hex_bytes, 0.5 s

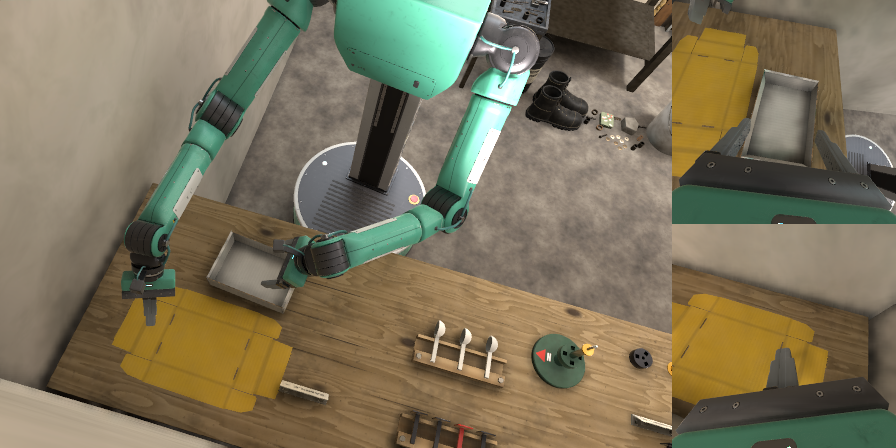R -324 1166 298, -4 76 -65, -97 -17 -14, 0. L -43 1134 432, -58 79 20, 33 0 95, 95. Base. Camera 2097, 8 90 43, 100 -9 0

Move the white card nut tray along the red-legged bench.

6DD7AE974800800800FFB6DE7FB98080080080022E800800800
